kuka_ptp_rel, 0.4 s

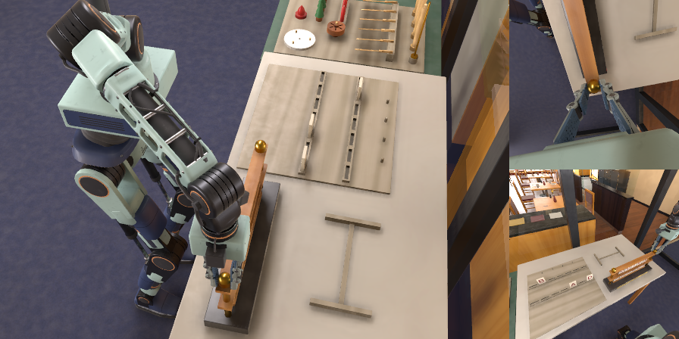R joints 75 48 41 75 -32 68 55, 401 -464 205, 0 -1 -100, 100 6 0, 26. Torso joints 413. Base. Camera 565 -934 1145, -14 62 -77, 98 22 0

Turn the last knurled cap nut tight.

PTP_REL {A1 -5.43, A2 -2.95, A3 -10.16, A4 0.29, A5 8.24, A6 -2.31, A7 43.42}
GRIP(0.4)
